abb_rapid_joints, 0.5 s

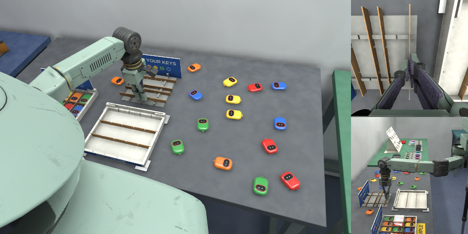R joints -65 100 94 88 80 86 69, 755 205 34, 0 0 -100, -100 1 0, 1. Torso joints 616. Base. Camera 117 -201 736, 60 26 -75, 30 -95 -9
MoveAbsJ [-65.2,100.0,93.7,87.8,79.9,86.4,68.9], vmax, fine, tool0;
g_MoveTo 1.3;
Set_torso [616.0];
Set_base [0.0,0.0,0.0];

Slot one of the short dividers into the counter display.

MoveAbsJ [-65.0,101.1,92.7,87.2,78.7,87.8,69.2], vmax, fine, tool0;
g_MoveTo 0.0;
Set_base [-0.1,0.1,0.0];
